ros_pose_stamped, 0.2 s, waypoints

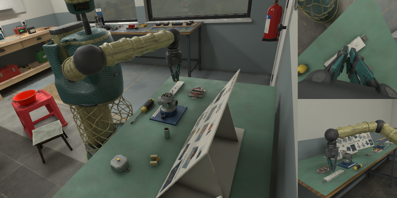R 635 -9 73, 0 0 -100, 84 54 0, 7. Camera 1047 -978 574, -46 73 -51, 88 46 -13
pose: {position: {x: 0.6351, y: -0.0092, z: 0.0733}, orientation: {x: -0.482, y: -0.876, z: -0.001, w: 0.000}}
gripper: {position: 0.0067}

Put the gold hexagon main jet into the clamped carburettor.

pose: {position: {x: 0.6488, y: -0.1012, z: 0.1205}, orientation: {x: -0.306, y: -0.952, z: 0.000, w: 0.002}}
gripper: {position: 0.0043}
